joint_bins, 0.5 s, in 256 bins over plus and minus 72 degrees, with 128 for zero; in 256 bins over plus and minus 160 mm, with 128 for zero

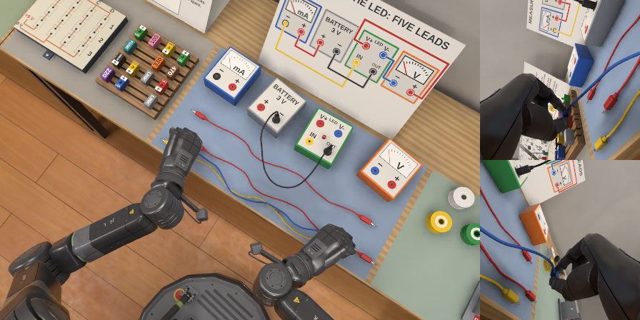R joints 58 16 -95 100 -12 -104 66, 490 -71 889, 44 -54 -71, 89 19 41, 0, tips 17 37 124, 16 57 126, 7 45 63, -10 42 56, -22 42 51. L joints -5 31 -12 121 -29 -69 21, 429 385 890, 27 65 -71, -94 1 -34, 0, tips 14 -37 124, 17 -57 125, 6 -45 63, -10 -42 56, -22 -42 51. Torso joints 340. Base. Camera 287 53 1873, 19 18 -96, 66 -75 -1

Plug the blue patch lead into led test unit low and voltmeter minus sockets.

131 139 132 149 114 134 146 1 126 118 135 126 138 134 128 129 127 128 129 127 128 128 127 120 136 142 144 142 145 142 0 128 128 128 128 128 128 128 128 128 128 128 128 128 128 128 128 128 128 128
